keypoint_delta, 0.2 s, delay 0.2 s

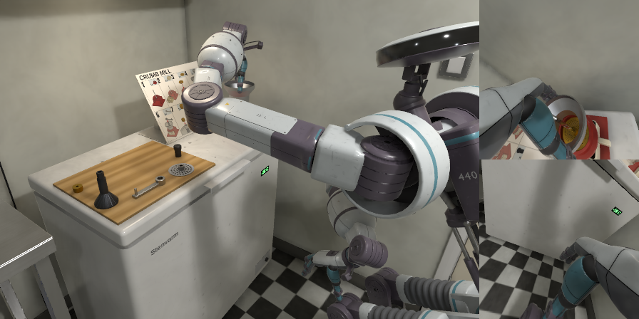R 291 908 795, 0 100 0, -64 0 77, 119, tips 21 -14 152, 30 130 154, 6 130 155. L 4 378 1406, 0 100 1, -2 1 -100, 119, tips 22 17 150, 30 -135 151, 6 -133 153. Base. Camera 1428, 0 47 88, 100 -1 0

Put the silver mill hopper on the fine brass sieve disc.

R500500500499499500499499500t500500500i500500500m500500500 L499513499501501505501501496t499476504i498525506m501513502 B500500500
